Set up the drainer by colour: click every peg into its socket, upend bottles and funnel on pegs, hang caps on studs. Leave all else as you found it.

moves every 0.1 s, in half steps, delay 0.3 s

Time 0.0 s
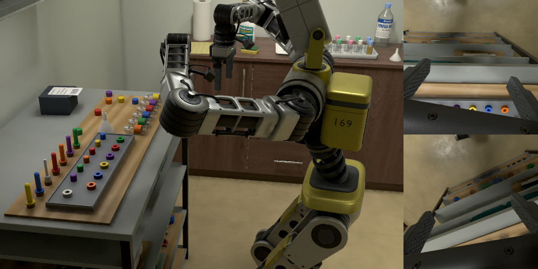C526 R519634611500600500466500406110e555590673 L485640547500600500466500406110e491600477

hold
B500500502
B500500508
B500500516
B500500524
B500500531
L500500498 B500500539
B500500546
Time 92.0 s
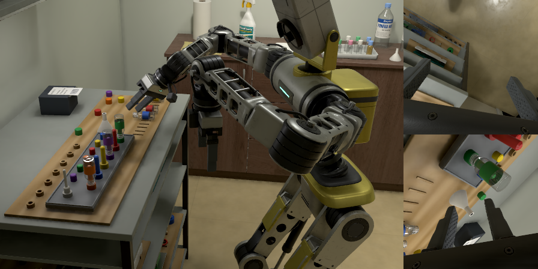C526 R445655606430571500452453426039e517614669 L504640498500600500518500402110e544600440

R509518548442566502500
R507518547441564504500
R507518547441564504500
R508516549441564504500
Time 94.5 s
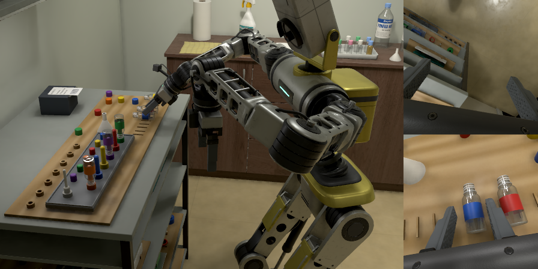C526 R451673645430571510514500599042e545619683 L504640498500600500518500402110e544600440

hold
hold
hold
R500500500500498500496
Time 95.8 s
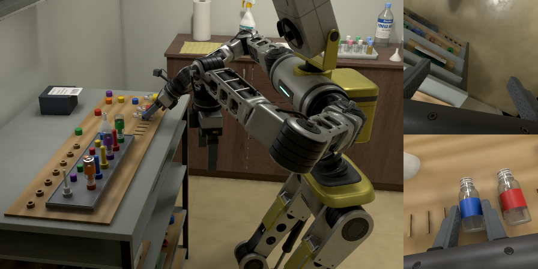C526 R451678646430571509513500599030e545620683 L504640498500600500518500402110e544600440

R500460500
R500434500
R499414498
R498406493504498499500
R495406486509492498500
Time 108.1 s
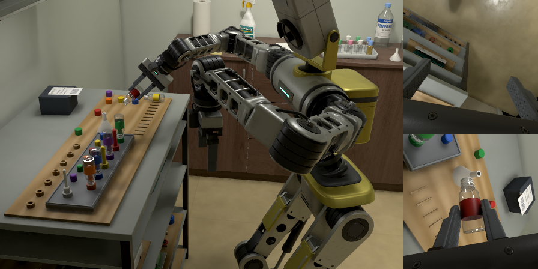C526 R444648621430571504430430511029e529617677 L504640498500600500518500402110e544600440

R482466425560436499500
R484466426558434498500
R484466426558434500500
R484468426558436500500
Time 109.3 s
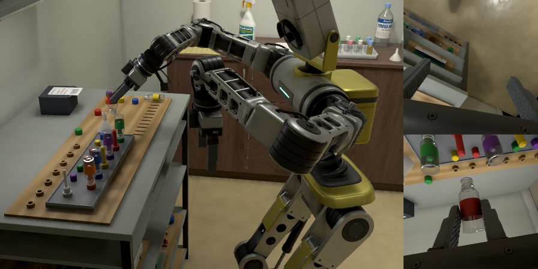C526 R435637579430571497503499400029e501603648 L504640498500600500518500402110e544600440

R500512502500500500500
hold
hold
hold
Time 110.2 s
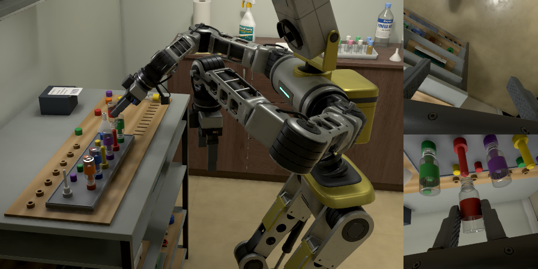C526 R435647579430572497504500400029e500607648 L504640498500600500518500402110e544600440

R500544500
R500544500
R500540500
R500530500
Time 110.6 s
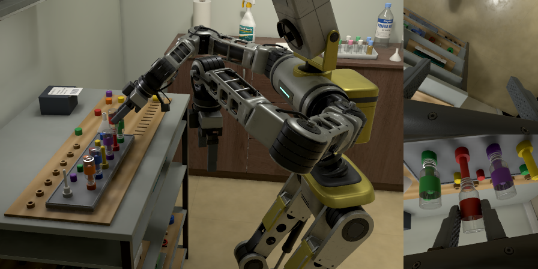C526 R434653579430572497504500400029e499609648 L504640498500600500518500402110e544600440

R500520500
R500510498
R500504500
R500502500
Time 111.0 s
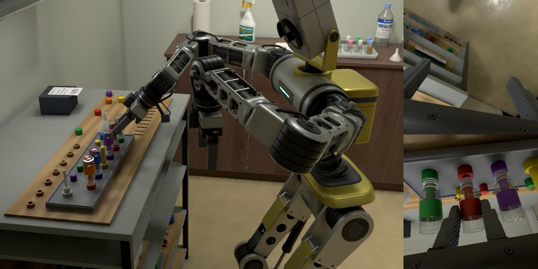C526 R434661579430572497504501400029e499613647 L504640498500600500518500402110e544600440

hold
R500502500500500500510
hold
hold
hold
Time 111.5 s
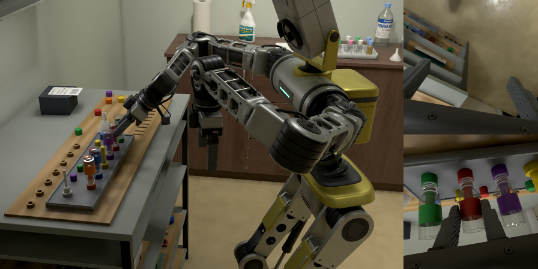C526 R434663579430571497504500400029e499614647 L504640498500600500518500402110e544600440

hold
hold
R510482500
R522464503
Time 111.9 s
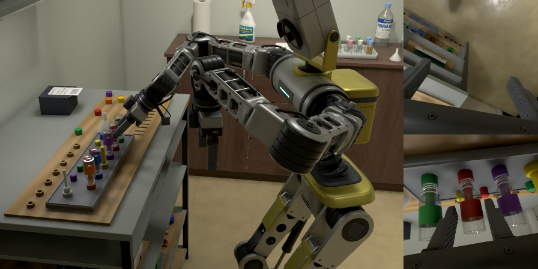C526 R434663579430571497504500400039e499614647 L504640498500600500518500402110e544600440

R532448510496506499500
R536446521488514499500
R531466549471530499500
R522490578457548499500
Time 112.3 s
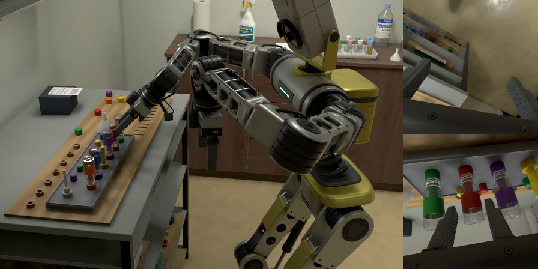C526 R438658579430571497504500400039e500612648 L504640498500600500518500402110e544600440

R515508595447560499500
R514512600440566499500
R513514602438566499500e576520569
R513516604440566501500e579514561
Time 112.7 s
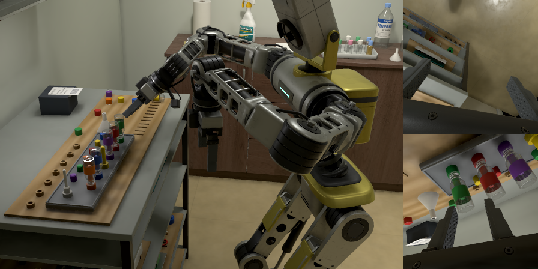C526 R443652589430571498483481403039e506612658 L504640498500600500518501402110e544600440

R513516604440566501500
R515514603440566501500
R515514603440566501500
R513514604439568503500
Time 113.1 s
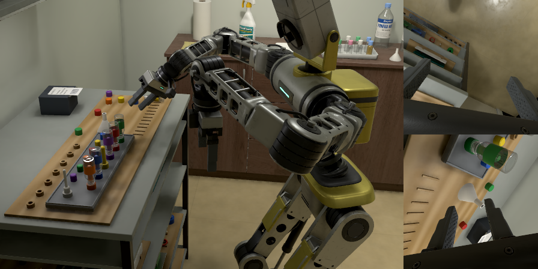C526 R446655614430571501440441446039e522616673 L504640498500600500518501402110e544600440

R513514604439568503500
R513514604439566503500
R515514605441566506500
R515514605441566506503
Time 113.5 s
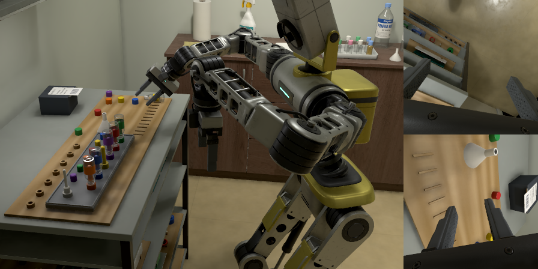C526 R450658637430571504430430511039e540619682 L504640498500600500518501402110e544601440

R515516603439566505500
R513516602439566505500
R513514602441566506500e541508502 Le500498500
R512514600443564506500
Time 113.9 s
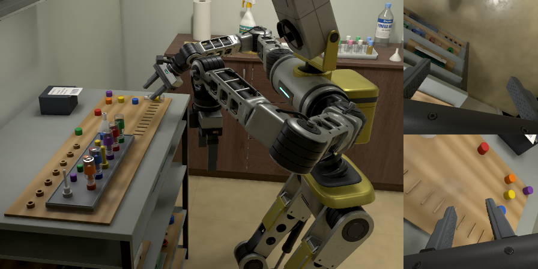C526 R453661659430571506453447570042e556618685 L504640498500600500518500402110e544601440

R512514585451554508500
R512518569461544507500
R506520543477528502500
R502524517490512500500
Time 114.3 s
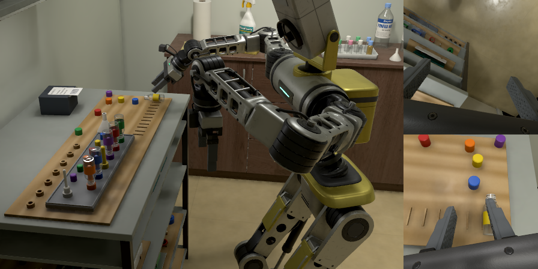C526 R455664681430571509497485599042e565619685 L504640498500600500518500402110e544600440

R499516504
hold
hold
R500500498
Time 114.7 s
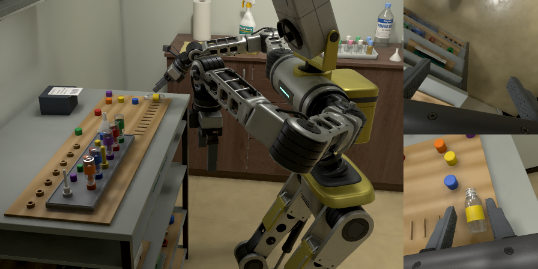C526 R457669689430571510514500599042e566619685 L504640498500600500518500402110e544600440

R500502498
R500512500
R500524500
R500532500500498502500
R500532500
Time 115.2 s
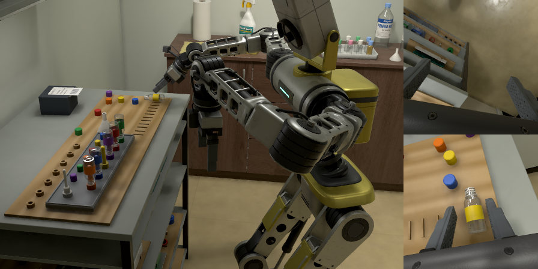C526 R457669689430571510514500599042e566619685 L504640498500600500518500402110e544600440

R500528500
R500520500
R500510500
R500502500
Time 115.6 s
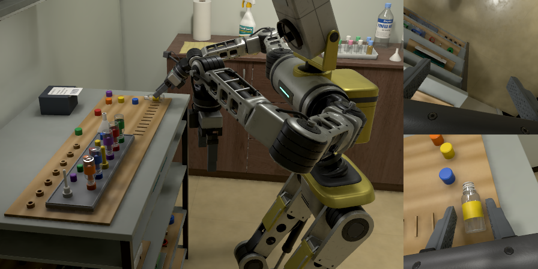C526 R457675689430570509513500599042e565619685 L504640498500600500518500402110e544600440

hold
hold
R500500500500500500496
hold
R500500500500500500496
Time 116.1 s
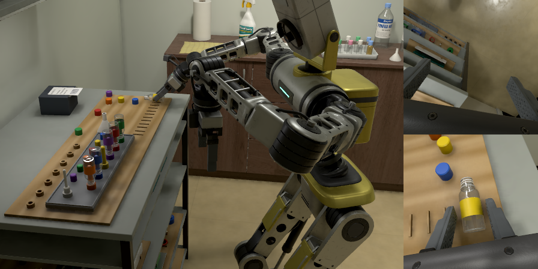C526 R456678689430570509513500599042e565619685 L504640498500600500518500402110e544600440

hold
R500500500500500500496
hold
R500500500500500500496
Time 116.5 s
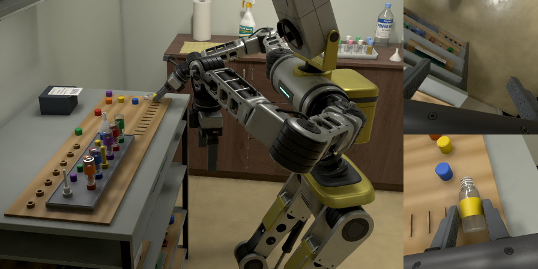C526 R456678689430570509513500599034e565619685 L504640498500600500518500402110e544600440

hold
R500500500500500500496
hold
R500488500
